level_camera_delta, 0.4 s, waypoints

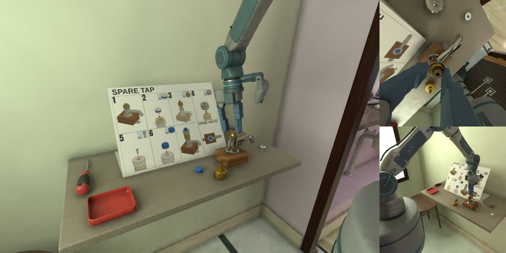R 174 251 639, 17 98 -13, 80 -21 -56, 32. Base. Camera 381, 1 36 93, 100 -2 0

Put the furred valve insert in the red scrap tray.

R500500500500500500485 B500501500
